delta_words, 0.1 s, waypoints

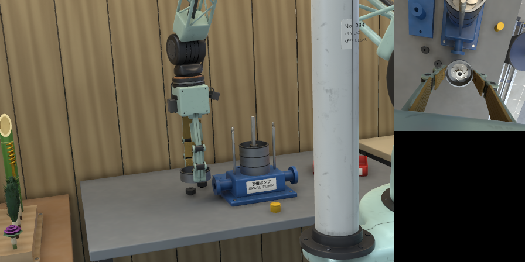R -32 429 1465, 1 100 -1, 25 -1 -97, 85. Camera 536, -1 21 98, 100 6 0

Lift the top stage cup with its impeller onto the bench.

R down 66 tipaway 1 tipleft 1 close 10
